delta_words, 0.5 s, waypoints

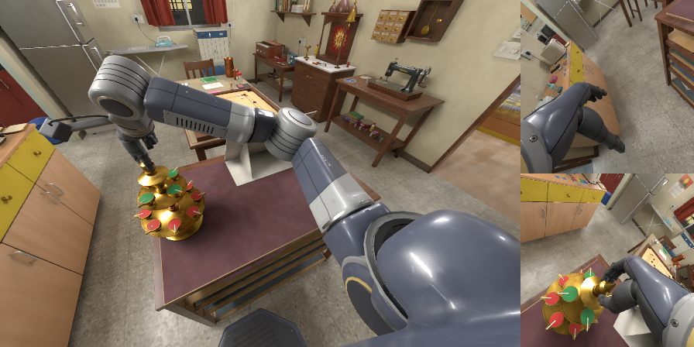R -300 304 343, 0 100 0, -72 0 69, 24, tips 14 27 124, 24 66 125, 6 67 125, -10 41 59, -21 40 54. L -670 465 43, 0 100 0, 50 0 -87, 96, tips 15 12 123, 21 -106 124, 4 -106 125, -13 -107 122, -28 -104 102. Base. Head -25 45. Camera 1447, 0 71 71, 100 0 0

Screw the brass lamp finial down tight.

R up 1 near 1 cw 27 close 14t502512497i499492498m500492497r500501497l500501498 L right 1 up 1 tipaway 0 B500500500
